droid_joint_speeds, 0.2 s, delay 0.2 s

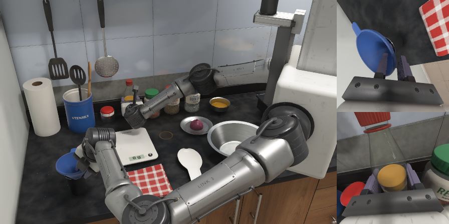R joints 75 1 -116 43 17 -92 -61, 735 -178 83, 61 -78 -10, -79 -62 1, 56. L joints 62 55 -66 101 57 -70 -50, 602 324 124, 48 -4 -88, -87 7 -48, 26. Torso joints 367. Base. Camera 26 929 849, 36 -77 -54, -90 -43 1

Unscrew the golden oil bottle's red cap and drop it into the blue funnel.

[0.03, 0.02, 0.01, 0.04, 0.00, -0.02, -0.01, 0.45, 0.02, 0.01, 0.01, 0.03, 0.02, -0.03, 0.01, 0.72, 0.000, 0.000, 0.000, 0.00]
